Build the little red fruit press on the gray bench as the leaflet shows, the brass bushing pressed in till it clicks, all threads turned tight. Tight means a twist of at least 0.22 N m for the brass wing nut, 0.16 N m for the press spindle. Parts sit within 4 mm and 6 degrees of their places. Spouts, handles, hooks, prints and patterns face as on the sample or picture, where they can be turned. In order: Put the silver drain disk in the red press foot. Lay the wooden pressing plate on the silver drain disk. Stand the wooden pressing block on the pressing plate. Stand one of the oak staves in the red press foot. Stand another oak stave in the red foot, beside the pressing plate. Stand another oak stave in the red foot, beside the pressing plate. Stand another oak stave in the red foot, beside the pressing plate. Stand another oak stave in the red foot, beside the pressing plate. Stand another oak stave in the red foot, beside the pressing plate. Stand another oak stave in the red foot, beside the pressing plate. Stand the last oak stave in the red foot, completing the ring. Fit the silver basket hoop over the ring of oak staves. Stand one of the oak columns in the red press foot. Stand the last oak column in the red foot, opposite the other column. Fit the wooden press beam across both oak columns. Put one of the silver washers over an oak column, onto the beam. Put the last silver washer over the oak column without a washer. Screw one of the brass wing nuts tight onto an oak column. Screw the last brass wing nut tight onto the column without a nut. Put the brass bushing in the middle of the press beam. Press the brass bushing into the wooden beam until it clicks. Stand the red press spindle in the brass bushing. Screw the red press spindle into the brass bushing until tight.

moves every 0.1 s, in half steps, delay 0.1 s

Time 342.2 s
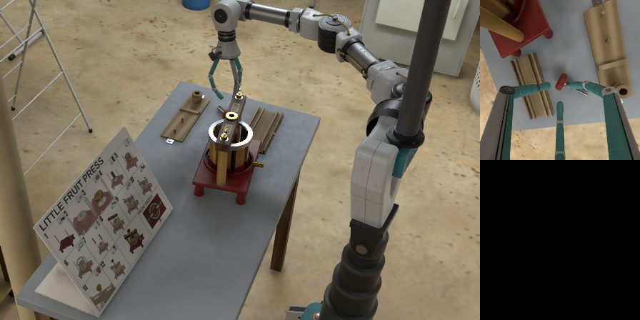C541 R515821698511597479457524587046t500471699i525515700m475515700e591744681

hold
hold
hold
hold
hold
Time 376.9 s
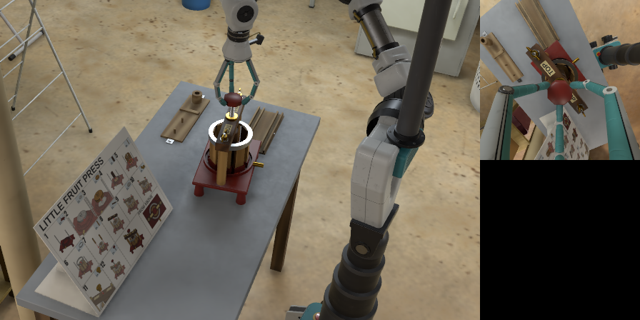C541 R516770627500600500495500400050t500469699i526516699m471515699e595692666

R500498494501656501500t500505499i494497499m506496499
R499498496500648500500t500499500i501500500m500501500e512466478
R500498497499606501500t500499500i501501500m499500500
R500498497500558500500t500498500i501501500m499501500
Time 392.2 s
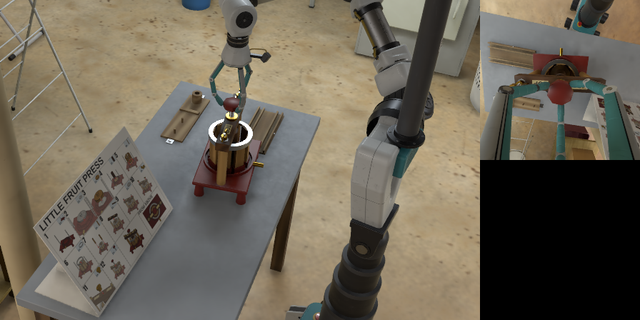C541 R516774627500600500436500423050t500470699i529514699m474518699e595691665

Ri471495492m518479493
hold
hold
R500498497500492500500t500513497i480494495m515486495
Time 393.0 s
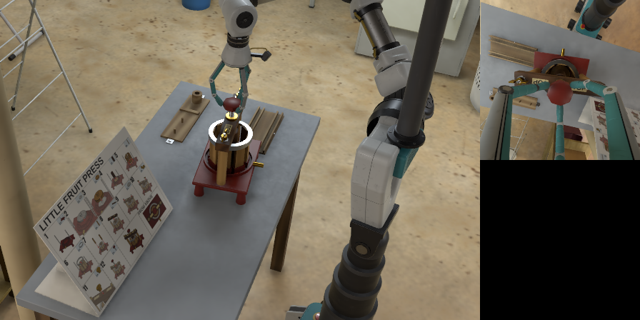C541 R516774627500600500446500416053t500468699i528516699m471517699e595692666

R499462499t500499500i501500500m499501500
R491436505t500495500i504502500m496502500
R481418512t500489500i509506500m491505500
R469408523t500488500i510506500m490505500
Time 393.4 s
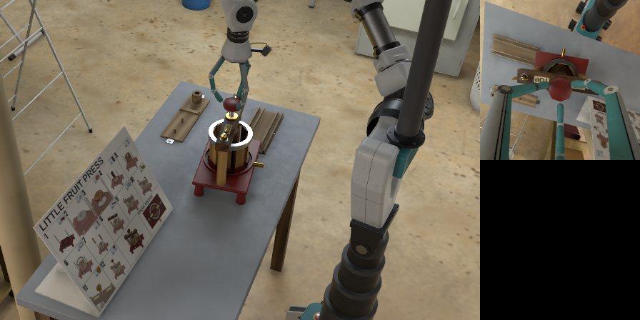C541 R515767628500600500447500415059t500464699i531517700m469519699e596690664

R464410525
R468426524i503502500
R475446517
R487470509
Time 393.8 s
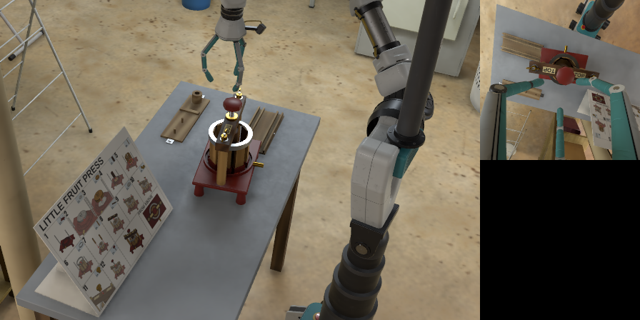C541 R509754632500600499447500415079t500454699i540523700m460523699e593687661

R494484503
R499494499
hold
hold
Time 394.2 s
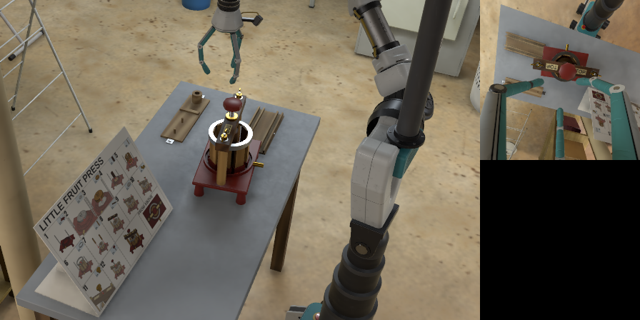C541 R508751634500600499447500415079t500454699i540523700m460523699e593687661

hold
hold
hold
hold
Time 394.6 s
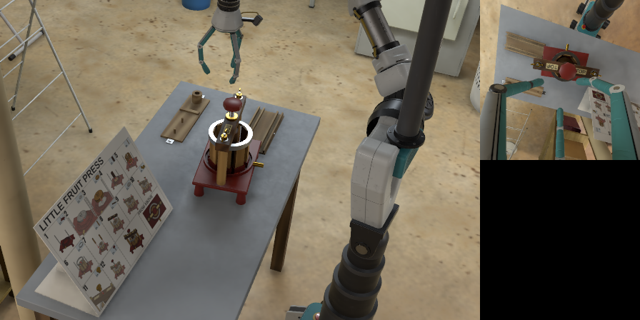C541 R508751634500600500447500415079t500454699i540523700m460523699e593687661

hold
hold
hold
hold
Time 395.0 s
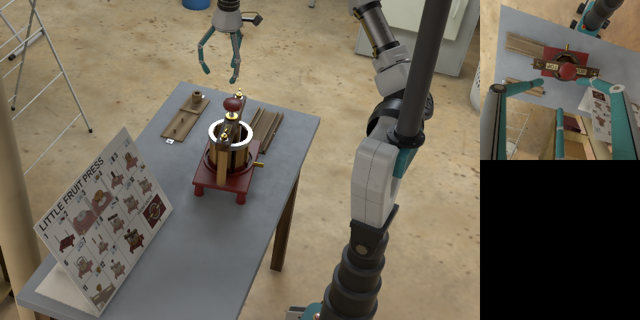C541 R508751634500600500447500415079t500454699i540523700m460523699e593687661

done
